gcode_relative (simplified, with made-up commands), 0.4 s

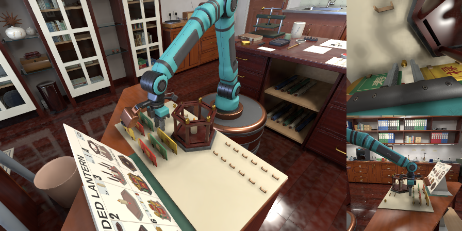R 783 -3 34, -1 0 -100, 17 99 0, 32. Base. Camera 1198 474 546, -59 -55 -58, -65 76 -5

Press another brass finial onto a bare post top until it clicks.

G91 G1 X-0.2 Y0.0 Z-2.9
